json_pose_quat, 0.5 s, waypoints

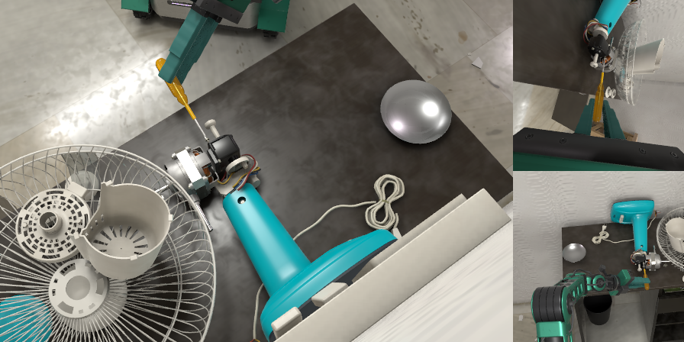R 966 153 83, 76 -39 -52, 42 -33 85, 20. Camera 1404 372 901, -34 -6 -94, -17 98 0
{"arm": {"position": [0.966, 0.153, 0.083], "rotation": [0.403, 0.768, 0.416, 0.275], "gripper": 0.020}}

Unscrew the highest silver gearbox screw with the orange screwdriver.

{"arm": {"position": [0.967, 0.156, 0.080], "rotation": [0.592, 0.606, 0.421, 0.323], "gripper": 0.000}}
